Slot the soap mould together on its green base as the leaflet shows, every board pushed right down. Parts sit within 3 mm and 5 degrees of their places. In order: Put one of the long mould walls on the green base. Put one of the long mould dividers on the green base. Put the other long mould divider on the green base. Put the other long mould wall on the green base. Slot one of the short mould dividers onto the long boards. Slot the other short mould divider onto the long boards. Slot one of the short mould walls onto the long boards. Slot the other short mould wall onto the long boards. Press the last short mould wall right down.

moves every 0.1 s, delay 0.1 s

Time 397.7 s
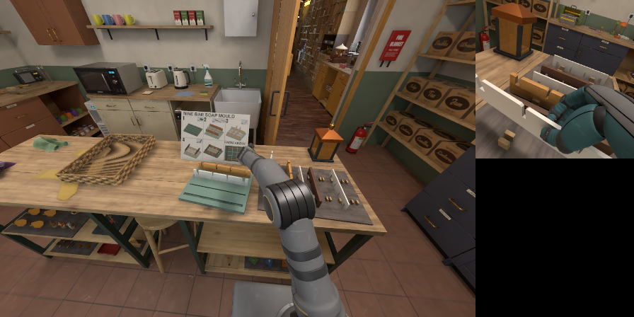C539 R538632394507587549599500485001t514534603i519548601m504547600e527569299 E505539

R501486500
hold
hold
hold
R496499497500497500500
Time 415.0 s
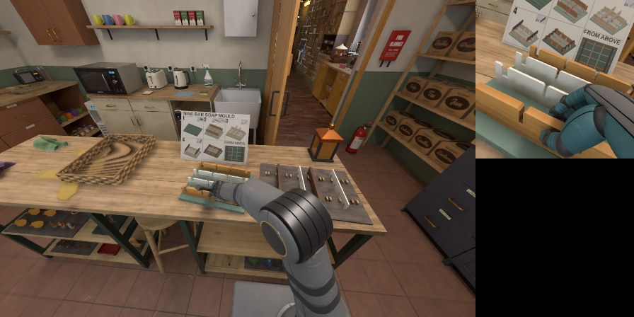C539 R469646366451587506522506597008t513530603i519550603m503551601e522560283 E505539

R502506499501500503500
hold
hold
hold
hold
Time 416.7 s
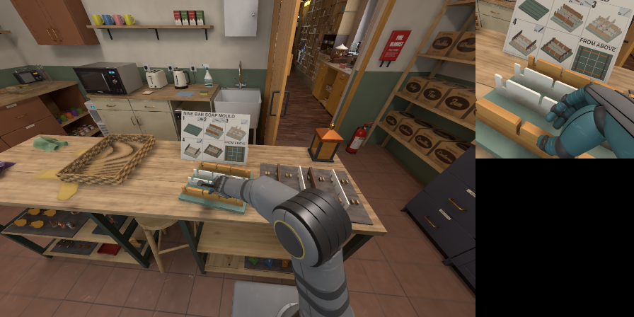C539 R471635367450586507520503598021t512522604i518556605m503556604e532556280 E505539

R544483508508482489500i500502500
R547493510509481489500
R548499510509481488500t500499500
R548500510508482488500
R548500510508482488500e547508506
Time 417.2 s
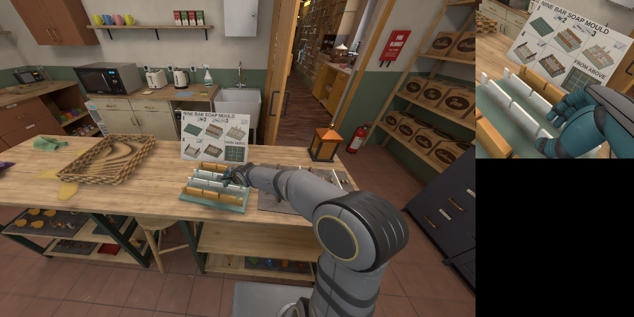C539 R490630370463593507493490599025t512521604i518558605m503558605e547555279 E505539

R548499510509482489500
R549498510509481489500
R549498510509482489500
R548498510509482488500
R548499509509482488500
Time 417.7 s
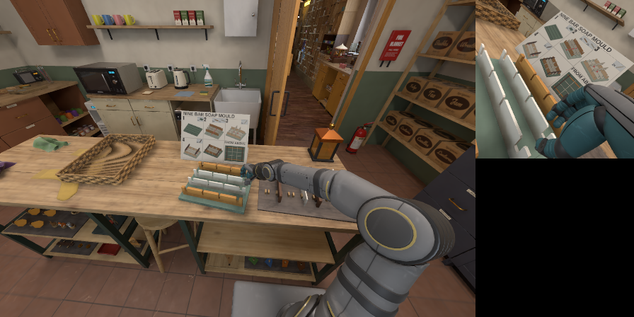C539 R512629375477597511464481591025t512520604i518558605m503558605e569562281 E505539

R548499509509482488500
R548500509509482489500
R548501509508482489500
R547501509508482488500
R547501509508482488500
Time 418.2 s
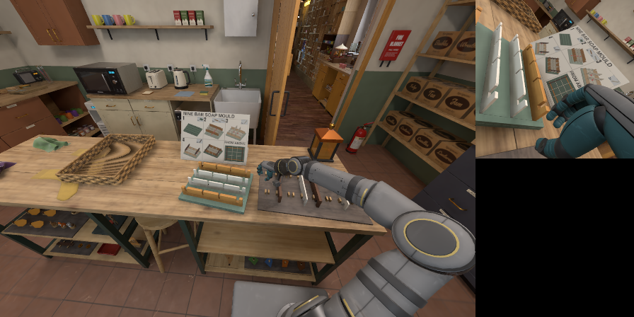C539 R533629379490598520437479575025t512520604i518558605m503558605e587575281 E505539

R547500508509482488500
R547500508509482488500
R547500508509482488500
R547501509508482488500
R547501509508482488500
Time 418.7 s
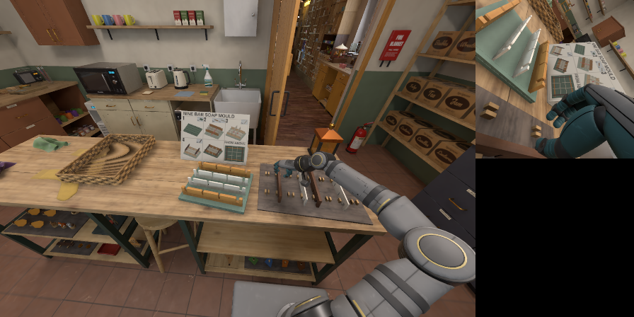C539 R554629383501595532416483551025t512520604i518558605m503558605e596589281 E505539

R547502509508482488500
R546503508509482488500e505523509
R545507508508483489500e503523510
R542510507508484490500
R532514506506488492500
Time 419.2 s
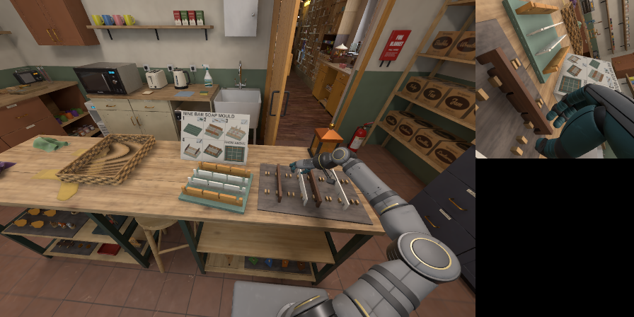C539 R575631387506589545403494525025t512520604i518558605m503558605e598599285 E505539

R521515504504492494500
R509511502
hold
hold
R500500500
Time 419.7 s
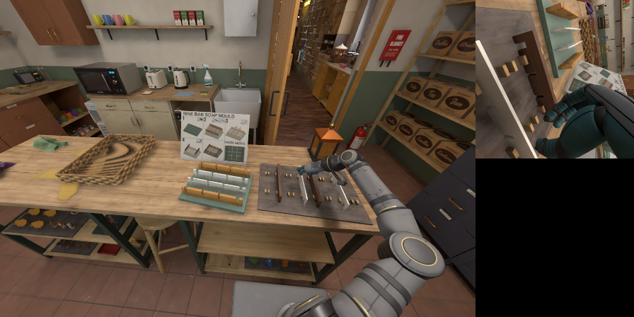C539 R582635388507586550401500515025t512520604i518558605m503558605e598602286 E505539

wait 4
R499500500
hold
hold
hold
R500506500
R501513500
R501522499
R501527499
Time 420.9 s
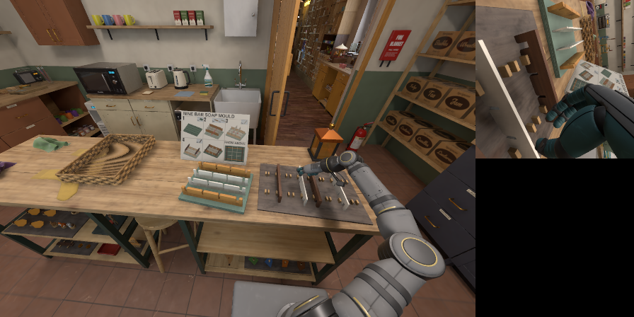C539 R582638388507586550401500515025t512520604i518558605m503558605e599604286 E505539

R501527499
R501524500
R500519500
R500515500
R500510500
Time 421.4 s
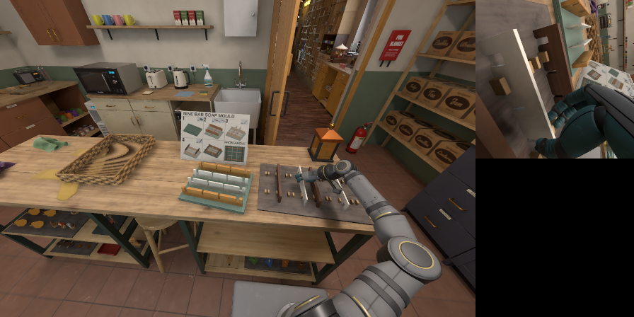C539 R582649388507586550401500515025t512520604i518558605m503558605e600608285 E505539

hold
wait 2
Rt501503500i500498500m500498500
Rt500504500i501495499m500495498
Rt501507499
Rt501507499i501495499m500495498
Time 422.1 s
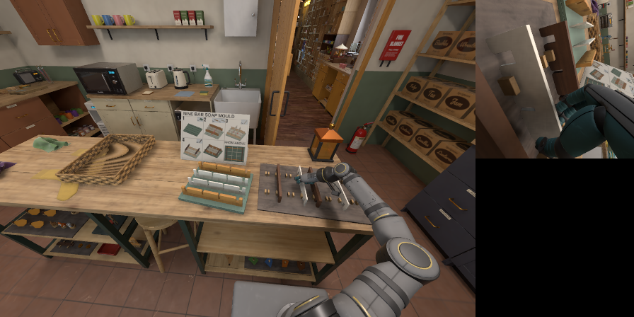C539 R582651388507586550401500515020t513523604i519556605m503555604e600609285 E505539

Rt501507499i500495499m500496498
Rt501507499i499495499m500496498
Rt501506499i499495499m500496498
Rt501506499i499496499m501496498
Rt501506498i500496498m501496498
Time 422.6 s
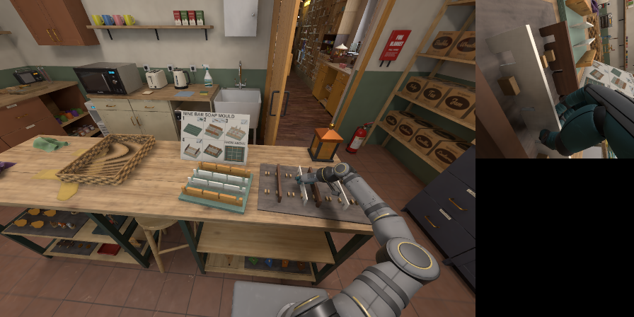C539 R582651388507586550401500515004t514532603i518549603m503549601e600609285 E505539

Rt501507498i500496498m500496498
Rm500496498
Rt500507498i500496499
hold
R500498500
R500493500
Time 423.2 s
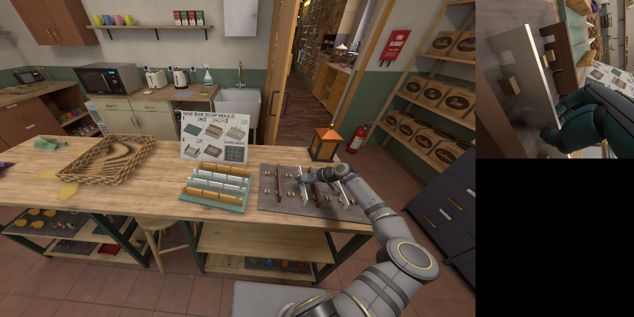C539 R582651388507586550401500515001t514534603i519547603m504547600e600609285 E505539

R500485500
R500473500e498490500
R500463500e497487501
R500457500
R500457500
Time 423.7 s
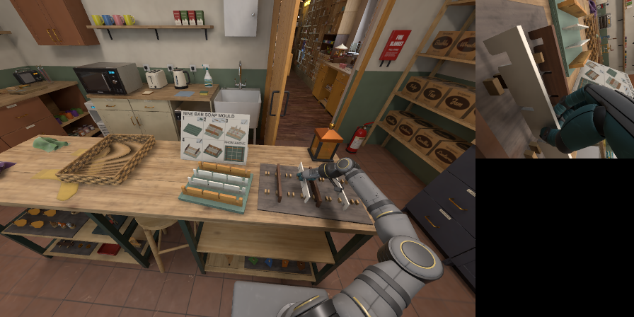C539 R582641388508586550401500515001t514533603i519547603m504547600e599604286 E505539

R500465500
R499475500
R499486500
hold
hold
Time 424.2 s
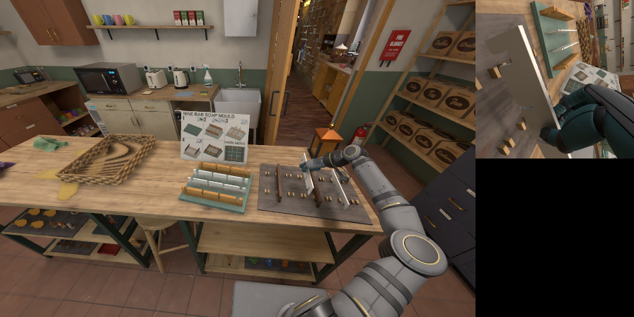C539 R582629388507586550401500515001t514533603i519547603m504547600e597599286 E505539

R501499500
hold
R499499500
R492500500
R482500501
R467499501500501499500
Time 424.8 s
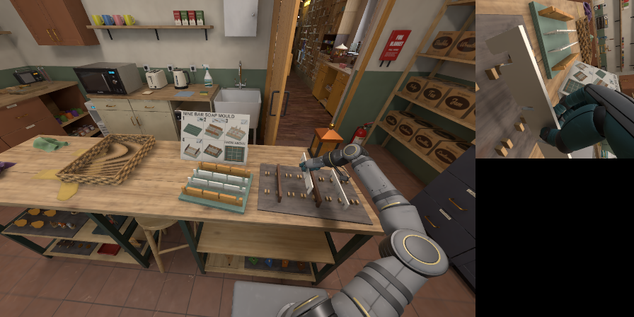C539 R580629388508586550401500515001t514533603i519547603m504547600e597599286 E505539

R454499502499501499500
R444499502499501499500e494489503
R438499502499501499500e491487507
R436499502499502499500e488485510
R435499502
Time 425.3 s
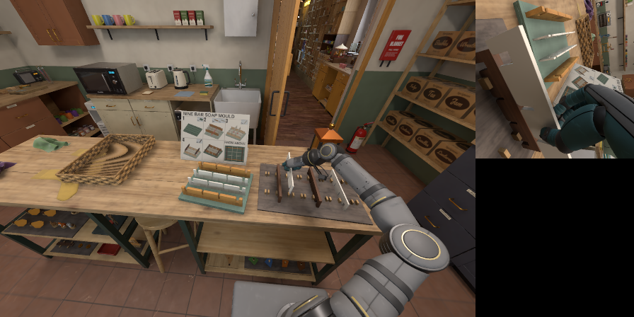C539 R556628389510587548402502518001t514533603i519547603m504547600e594593288 E505539

R436499502500501499500
R436498502500501498500
R436498502499502498500
R436498502
R436498502499501499500e468486520
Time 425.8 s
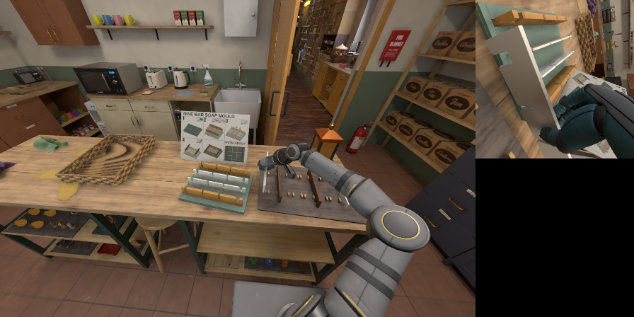C539 R528628390514587547402505520001t514533603i519547603m504547600e583584296 E505539

R436499502500501499500e465488521
R436498502500502499500e462490521
R436498502500502499500
R437498502499502499500
R437498502
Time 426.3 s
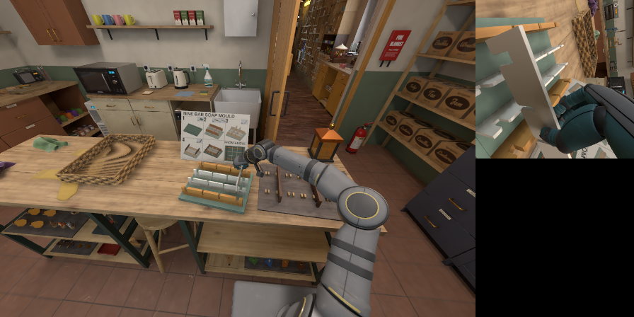C539 R499628391517587546403507523001t514533603i519547603m504547600e566579305 E505539

R436498502499501499500
R437498502500501499500
R440500502500501498500
R446503502
R459506502500501499500
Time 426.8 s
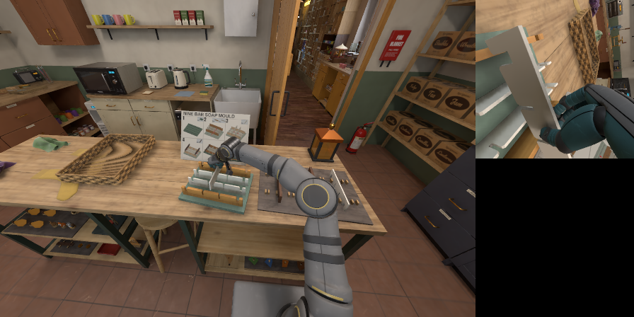C539 R472628392520588544403510524001t514533603i519547603m504547600e544581311 E505539

R473508501
R487506500
hold
hold
hold
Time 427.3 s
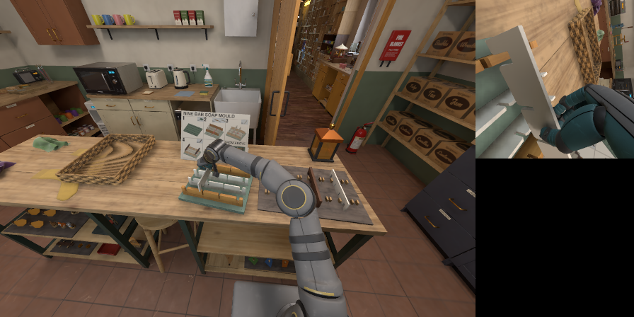C539 R465630392520588544404510525001t514533603i519547603m504547600e538584313 E505539

hold
hold
R502499500
hold
hold
R502499500
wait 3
R501505500499500499500
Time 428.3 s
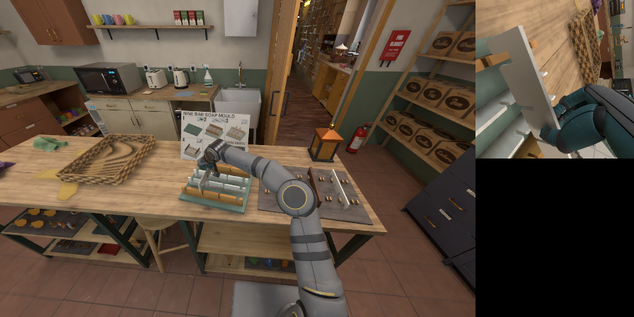C539 R465630392520588544404510525001t514533603i519547603m504547600e538584313 E505539

R501511500
R501514500498500499500e500508504
R501513500499500499500e501507504
R502511500
R501510500
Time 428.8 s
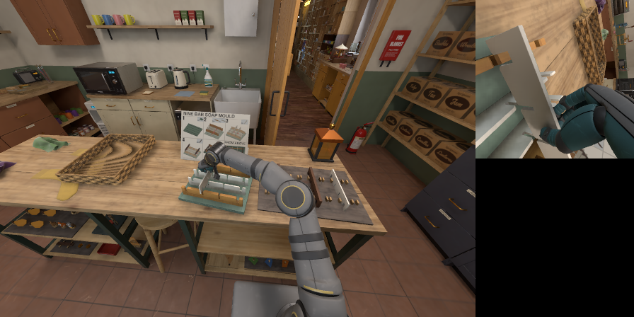C539 R466636392522588542404512524001t514533603i519547603m504547600e538586314 E505539

R501510499
R501510499
R501510500
R501510500
R501511500
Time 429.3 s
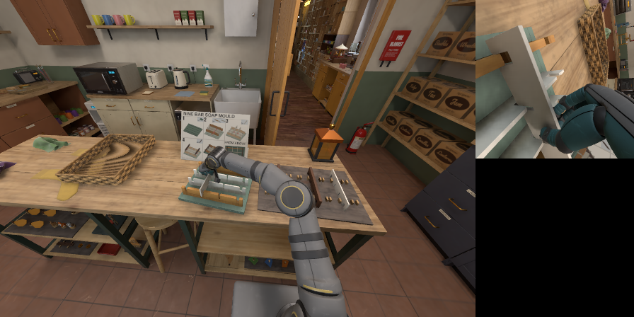C539 R466640392522588542404512525001t514533603i519547603m504547600e538587315 E505539

R501511500
R501511500
R501512500
R501512500
R501511500
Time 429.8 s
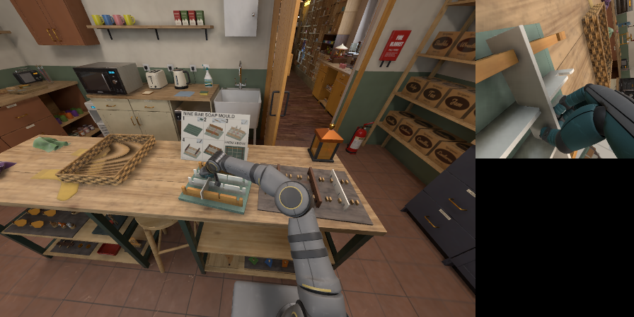C539 R466646392522588542404512525001t514533603i519547603m504547600e538589315 E505539

R501508499
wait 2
R501500500
hold
Rt500505498i500497499m500498499
Rt500502500i500499500m500499500
R501499500t500499500i500501500m500501500
Rt500499500
R501498500t500498500i500502500m500502500
Rt500497500i500503500m500503500
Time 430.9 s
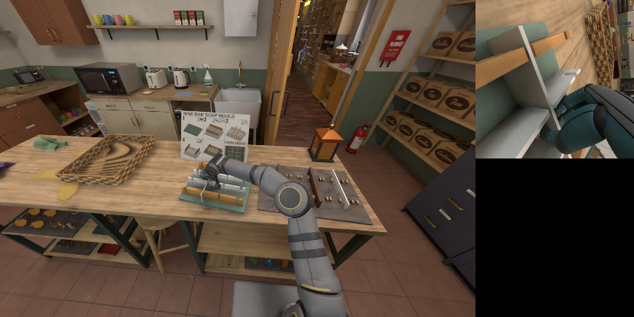C539 R466648392522588542404512524004t514532603i519549603m504548600e538589315 E505539

R501496500t500493500i500506500m500506501
R501490500t499491500i500507501m500508503
R501480500t499492501i499506502m500507504
R504466500t499494501i499504502
R511457499m500502502
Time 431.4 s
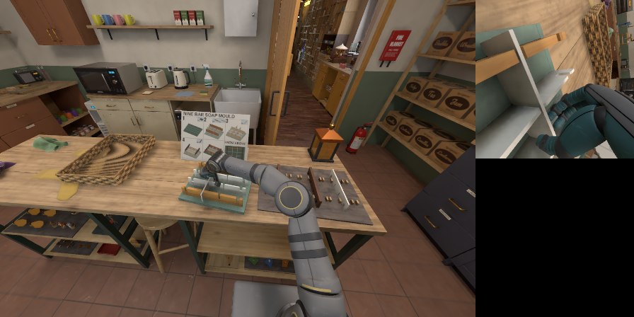C539 R466642392522588542404512524022t513522604i518557605m504557604e538587314 E505539

R528460498500500501500m500501501e524484491
R545470497501499501500i500501500m500501501
R558484496501499502500t500499500
R563494496501498502500
R565500496
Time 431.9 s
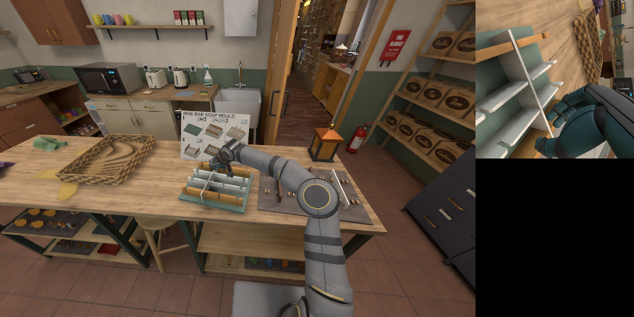C539 R484630391519588544403510523025t513520604i518558605m504558605e554579309 E505539

R566502496500498501500e550499482
R566503495500499501500e549504481
R566503495500499502500
R565502496501499502500
R565502496501498502500
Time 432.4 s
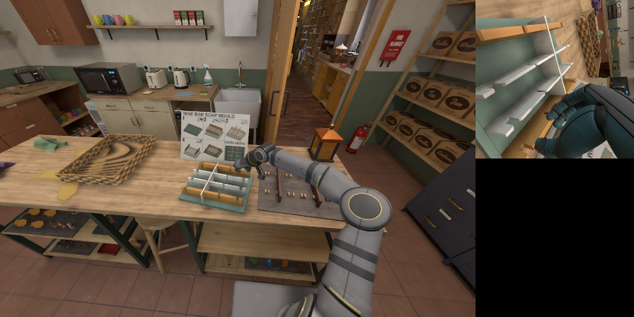C539 R513631389516588545403507521026t513520604i518559605m504558605e575581300 E505539

R565502496
R565502496500498501500
R565503496500498501500
R565503496501498502500
R565503496e526523480
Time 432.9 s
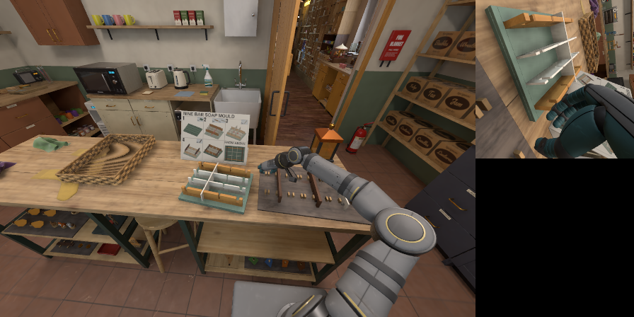C539 R541632387513587547402505518026t513520604i518559605m504558605e590588290 E505539

R564502496501499502500
R564502496
R565502496501499501500
R565502496501498501500
R564502496501498502500
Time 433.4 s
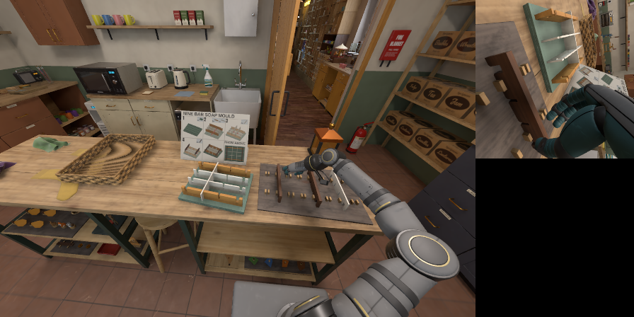C539 R569633385510587549401502516026t513520604i518559605m504558605e598597283 E505539

R561502496
R555502497500499501500
R543502497
R530502498
R517501499500500500500
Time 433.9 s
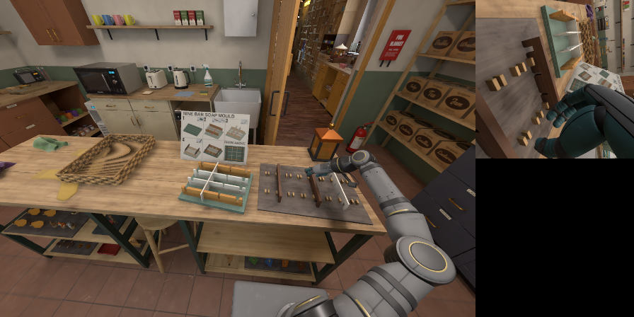C539 R591634384507587550401500514026t513520604i518559605m504558605e599601284 E505539

hold
hold
hold
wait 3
R499500500e501504499
hold
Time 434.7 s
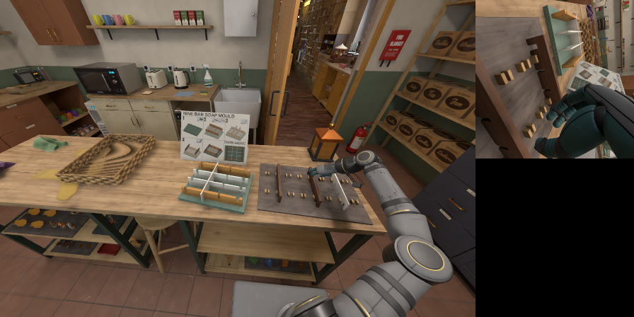C539 R593634384507587550401500515026t513520604i518559605m504558605e599602284 E505539

hold
hold
hold
B500496499
B500484499
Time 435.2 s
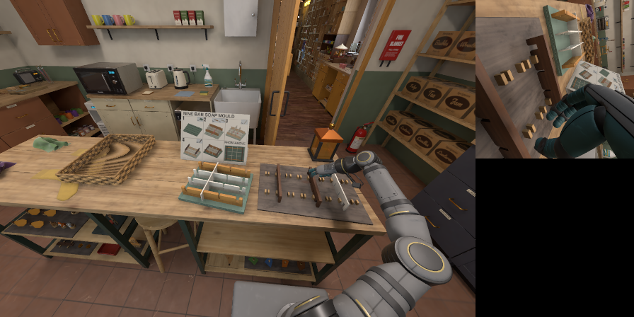C539 R593634384507586550401500515026t513520604i518559605m504558605e600603284 E505539

B500468499
B501454498
B501447498
B501448498
B500455498
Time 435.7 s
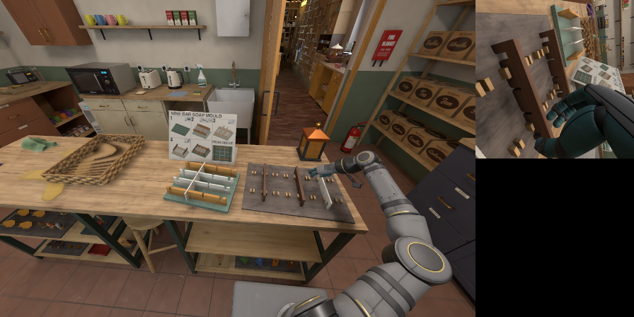C539 R600633383507587550401499514026t513520604i518559605m504558605e606602284 E505539

B500468499
B500484500
hold
hold
hold
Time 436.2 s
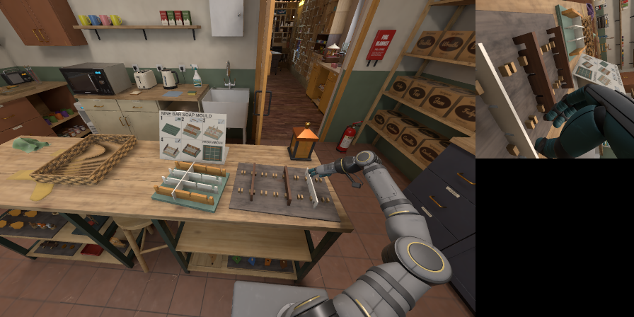C539 R593635383507586550401500514026t513520604i518559605m504558605e600604283 E505539

hold
hold
hold
R499506501
R499514501
R499525501
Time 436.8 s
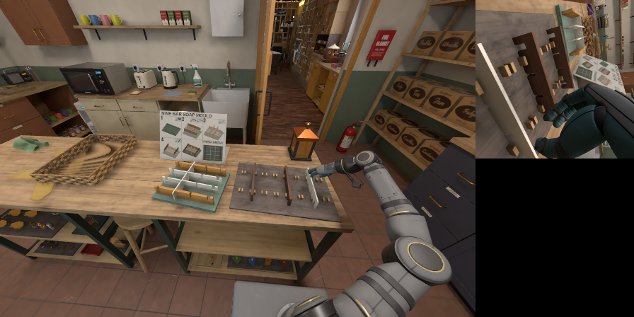C539 R593636383507586550401500514026t513520604i518559605m504558605e600605283 E505539

R499531501
R499531501
R499526501500499500500
R499521500
R499516500
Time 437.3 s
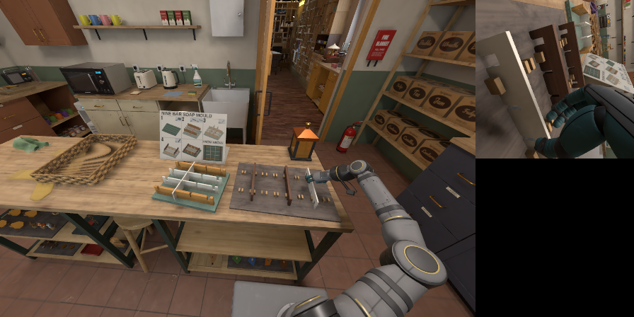C539 R593648383506587550401500514026t513520604i518559605m504558605e601610282 E505539

R500510500
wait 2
R500500500
hold
Rt500503500i500498500m500498500
Rt500505500i501495499m500495498
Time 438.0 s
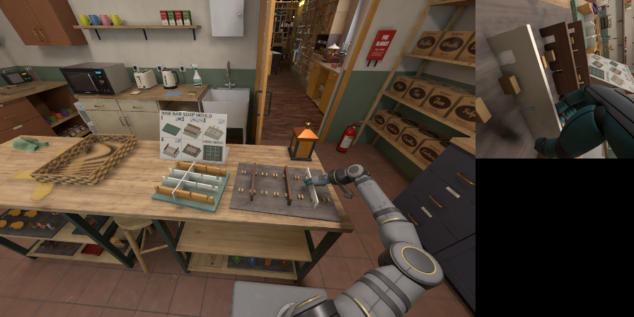C539 R593652383506587550401500513026t513520604i518559605m504558605e602611282 E505539

Rt500508499
Rt500508499i500495499m500495499
Rt501508498i500495499m500496498
Rt501507498m500496498
Rt501507498i500495498m500496498
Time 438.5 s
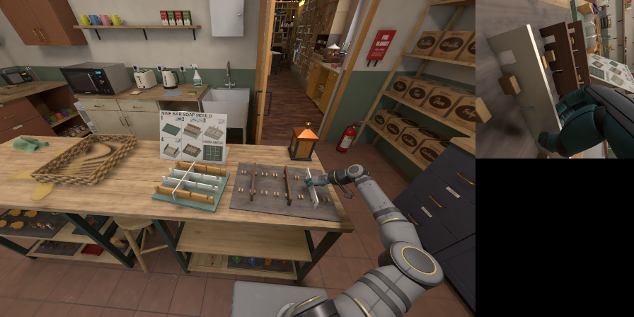C539 R593652383506587550401500513009t513530603i519551604m504551603e602611282 E505539

Ri499495499m500496498
Rt501505499i499496498m500496498
Rt500505499i499496498m500496498
Ri500496498m500496498
Rm500496498
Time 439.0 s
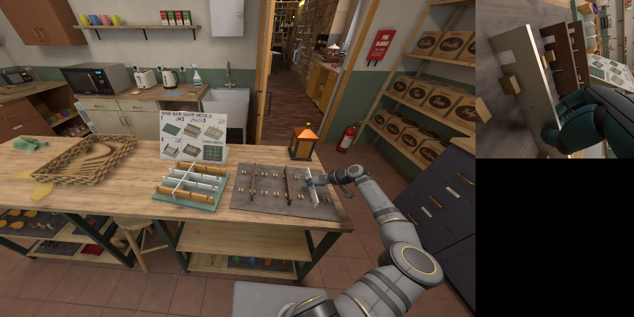C539 R593652383506587550401500513002t514534602i518548603m504548601e602611282 E505539

Ri500496498
hold
R500499500
R500493500
R500485500
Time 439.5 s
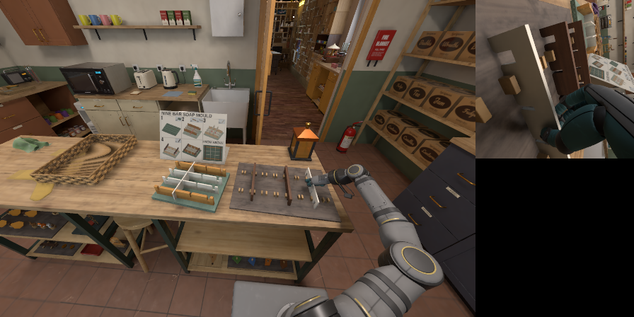C539 R593652383506587550401500513001t514533603i518547602m503547601e601611282 E505539

R499472500
R499462500
R499456500e495482502
R500458500e495485505
R500466500
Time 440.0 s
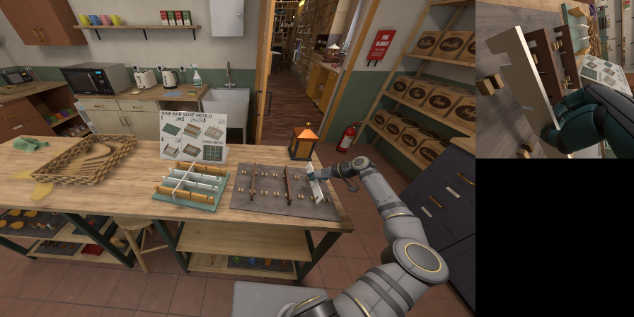C539 R593638383506587550401500513001t514533603i518547602m503546600e600604283 E505539

R500475500
R500486500
hold
hold
hold
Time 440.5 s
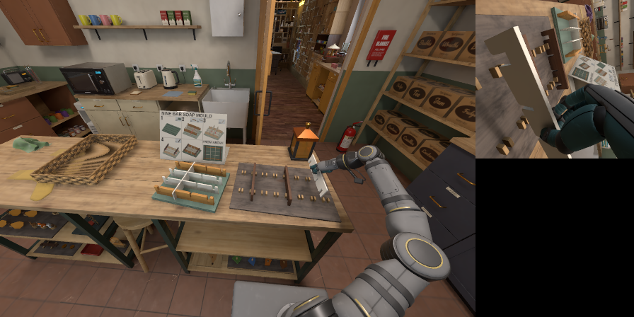C539 R593630383506587550401500513001t514533603i518547602m503546600e599602284 E505539

R491500501500501499500
R481500501
R467499501499501498500
R455499501499501498500
R444499501499501498500
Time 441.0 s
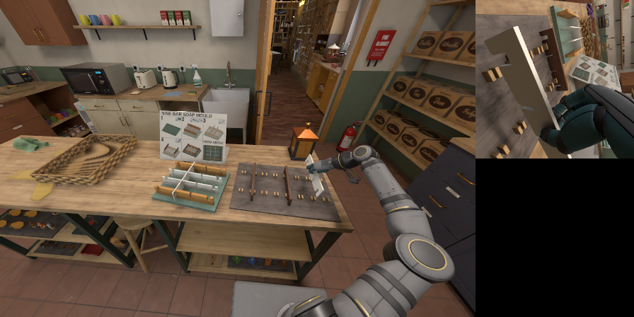C539 R586630383508587549401501514001t514533603i518547602m503546600e599599282 E505539

R439500501499502498500e495486500
R437499501499502498500e492484504
R436499502499502497500e488482508
R436499502499502497500
R436500501
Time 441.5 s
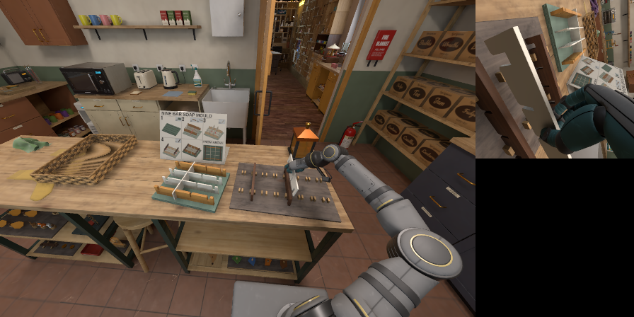C539 R559629384514587547402506517001t514533603i518547602m503546600e595591284 E505539

R436499501499502498500
R436499501499502498500
R436499502499502497500
R437499502e468483520
R437499502500502498500e466485521
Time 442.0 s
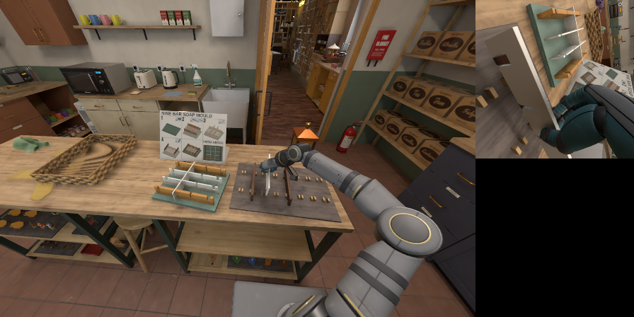C539 R530629384519587545403510520001t514533603i518547602m503546600e583581292 E505539

R437499501500502498500e463487521
R436499501499502497500e459488521
R436499501499502497500e456492521
R437498501499502497500
R437499501500502497500
